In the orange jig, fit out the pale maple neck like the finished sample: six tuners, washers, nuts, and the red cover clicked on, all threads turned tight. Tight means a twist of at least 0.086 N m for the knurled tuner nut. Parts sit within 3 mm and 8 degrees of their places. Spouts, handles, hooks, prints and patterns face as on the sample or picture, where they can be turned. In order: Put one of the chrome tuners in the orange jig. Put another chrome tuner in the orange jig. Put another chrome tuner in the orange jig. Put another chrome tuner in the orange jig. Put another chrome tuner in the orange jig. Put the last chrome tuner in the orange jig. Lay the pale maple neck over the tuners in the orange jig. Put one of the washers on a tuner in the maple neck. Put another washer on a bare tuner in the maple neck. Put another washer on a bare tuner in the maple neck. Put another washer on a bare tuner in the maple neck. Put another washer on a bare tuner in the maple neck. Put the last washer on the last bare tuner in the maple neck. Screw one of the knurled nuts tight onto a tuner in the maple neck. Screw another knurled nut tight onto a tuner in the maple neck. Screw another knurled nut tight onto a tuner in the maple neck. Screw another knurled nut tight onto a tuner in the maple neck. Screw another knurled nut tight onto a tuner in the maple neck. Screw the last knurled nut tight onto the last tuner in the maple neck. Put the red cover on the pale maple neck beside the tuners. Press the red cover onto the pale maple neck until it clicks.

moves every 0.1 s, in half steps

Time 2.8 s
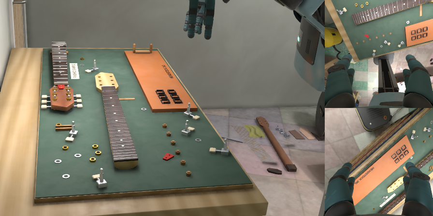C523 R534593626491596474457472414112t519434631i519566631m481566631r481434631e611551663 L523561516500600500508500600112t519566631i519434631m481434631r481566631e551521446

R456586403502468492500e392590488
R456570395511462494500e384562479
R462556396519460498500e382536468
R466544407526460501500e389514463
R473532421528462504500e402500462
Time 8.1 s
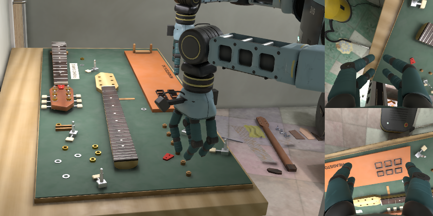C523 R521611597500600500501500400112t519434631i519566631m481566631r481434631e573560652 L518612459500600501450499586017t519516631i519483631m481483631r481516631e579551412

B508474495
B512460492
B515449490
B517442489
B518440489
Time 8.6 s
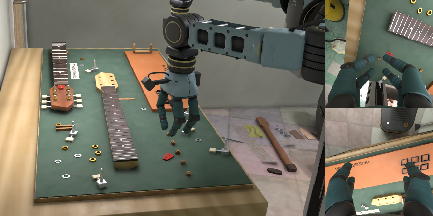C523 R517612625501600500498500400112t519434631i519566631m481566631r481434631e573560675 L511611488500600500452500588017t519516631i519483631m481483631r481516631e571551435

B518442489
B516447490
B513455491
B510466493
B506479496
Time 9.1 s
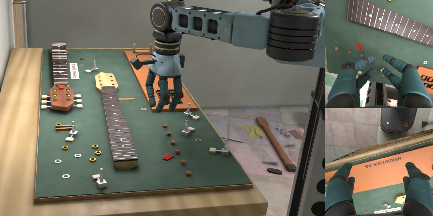C523 R515612653500600499495499400112t519434631i519566631m481566631r481434631e572560703 L504611516500600500455500589017t519516631i519483631m481483631r481516631e563551463

hold
hold
hold
hold
hold
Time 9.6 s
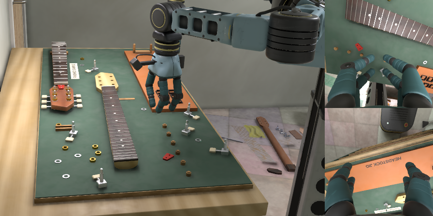C523 R516611652500600500495500400112t519434631i519566631m481566631r481434631e572560705 L504612515500600501455499589017t519516631i519483631m481483631r481516631e562551465

hold
hold
L504498499
hold
hold
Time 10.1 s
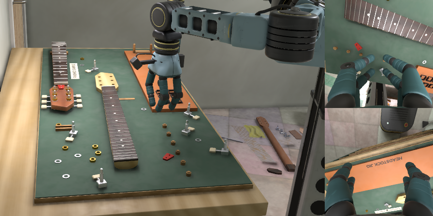C523 R515612653500600500495500400112t519434631i519566631m481566631r481434631e572560705 L504611515500600500455500589017t519516631i519483631m481483631r481516631e562551465

hold
R491496506 L496498491500504500500
R478492510 L490500478500510500500
R456490518 L482500458500516500500
R438492522 L475500440500524500500
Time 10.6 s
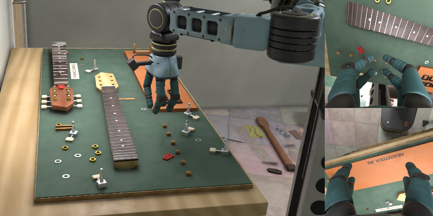C523 R511611655501600500495500400112t519434631i519566631m481566631r481434631e570560704 L502611511500600500461500592017t519516631i519483631m481483631r481516631e563551465

R427496528 L465500421500530500500
R425500530 L456502405500536502500
R436504526502500502500 L450506394500540502500
R451506519 L447508387498544502500
R473504511 L448510385498546502500
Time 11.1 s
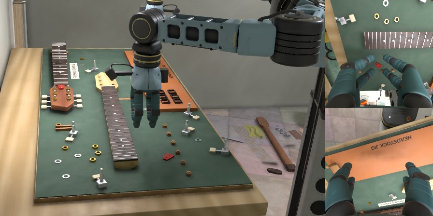C523 R497611660501600500495500400112t519434631i519566631m481566631r481434631e563560699 L492613491500600501487499599017t519516631i519483631m481483631r481516631e565553464

L446512385498546502500
R497500504 L445516387498544502500
L445520389498542502500
L451526400498540502500e452492525
L458530416498534502500
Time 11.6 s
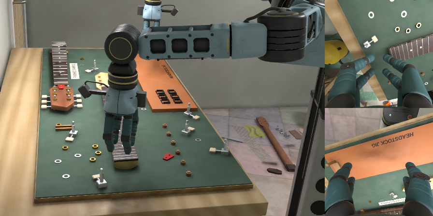C523 R496611660500600500494500400112t519434631i519566631m481566631r481434631e562561698 L481617468501600501518499598017t519516631i519483631m481483631r481516631e558552467

L468530436497526504500
L478530457497518504500
L488522477
hold
hold
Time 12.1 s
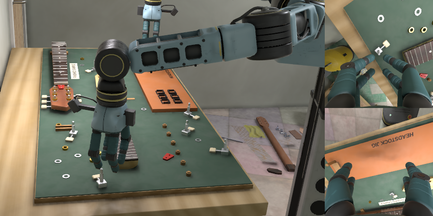C523 R496611660500600500494500400112t519434631i519566631m481566631r481434631e562560698 L477622460500600500528500596017t519516631i519483631m481483631r481516631e552552470

hold
L504498501500500500500
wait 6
R504500503
hold
hold
hold
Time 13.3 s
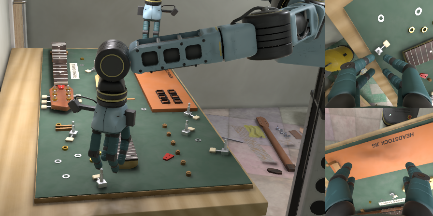C523 R496611660500600500494500400112t519434631i519566631m481566631r481434631e562560699 L477622460500600500528500596017t519516631i519483631m481483631r481516631e552552470

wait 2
L501500504500488500500
L503502507500476500500
L502506509500468500500
L505508507498466500500
L503514505498476500500
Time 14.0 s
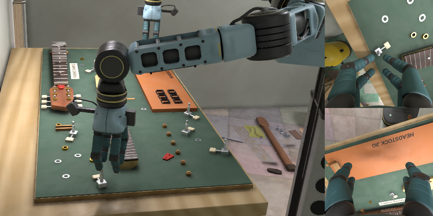C523 R496611660500600500494500400112t519434631i519566631m481566631r481434631e562560699 L477623461500600500513500599017t519516631i519483631m481483631r481516631e552553470

L504520503
L504524503500496500500
L504524503
L502520502
L502516502
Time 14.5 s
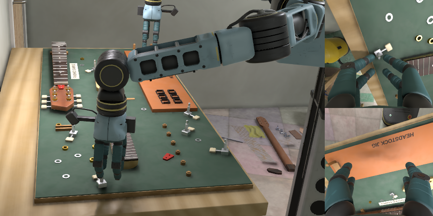C523 R496611660500600500494500400112t519434631i519566631m481566631r481434631e562560699 L477628461500600500507500600017t519516631i519483631m481483631r481516631e551554471

hold
hold
hold
L504498501t500495500i500505500m500505500r500495500
hold
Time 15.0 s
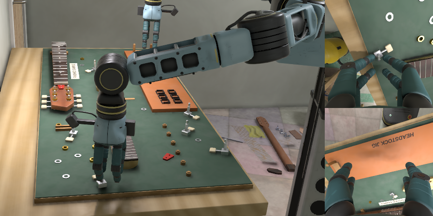C523 R496611660500600500494500400112t519434631i519566631m481566631r481434631e562560699 L477630461500600500507500600012t519514631i519486631m481486631r481514631e551554471

Lt500495500i500505500m500505500r500495500
Lt500495500i500506500m500506500r500495500
Lt500495500i500505500m500505500r500495500
Lt500501500i500501500m500506500r500495500
Lt500501500m500505500r500495500
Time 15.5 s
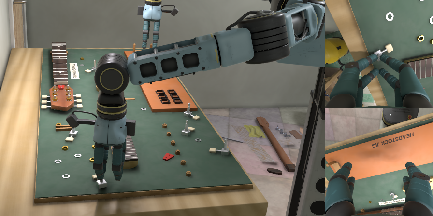C523 R496611661500600500494500400112t519434631i519566631m481566631r481434631e562560699 L477629461500600500507500600006t519511631i519489632m481493631r481508631e551554471

Lt500496498i500507497m500504498r500496498
Lt500491497i500512495m500508495r500492496
Li500512495m500509495r500492495
hold
Lm500508496
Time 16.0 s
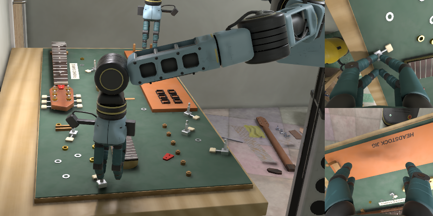C523 R496611660500600500494500400112t519434631i519566631m481566631r481434631e562560699 L477630461500600500507500600003t519509631i519490631m481494630r481506630e551554471

hold
hold
L505486505500502500500
L506474511500504500500
L513458527502512500500
R504498503 L519450547502520500500
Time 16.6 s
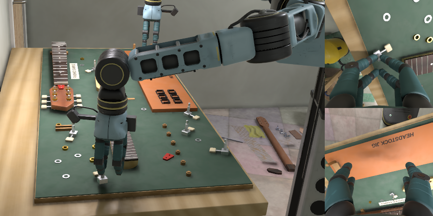C523 R496611660500600500494500400112t519434631i519566631m481566631r481434631e562560699 L478626463500600500510500600003t519509631i519490631m481495630r481506630e552554470

L528448571504530499500
L535450591507540497500
L540456604507546497500
L541462608509548498500
L543468611509548498500
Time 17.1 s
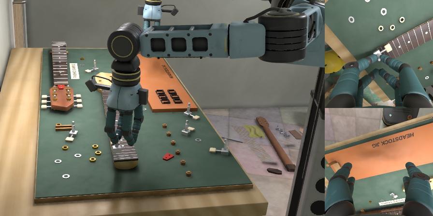C523 R496611661500600500494500400112t519434631i519566631m481566631r481434631e563560699 L484617480501600503537497593003t519509631i519490631m481495630r481506630e559552467

L541474610509550498500e504490501
L541478612511550498500
L541484612511550498500
L541486612511550498500
L541490612510550500500
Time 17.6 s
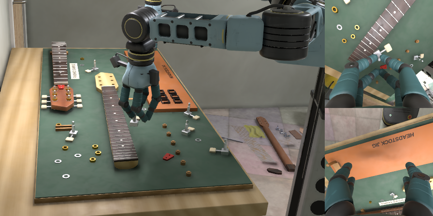C523 R496611661500600500494500400112t519434631i519566631m481566631r481434631e563560699 L492613503504600508567491574003t519509631i519490631m481495630r481506630e559551466

L540492614510550500500
L538494614510550500500
L538496616512550502500
L538500616512550502500e460488525
L540502616512548502500e458484528
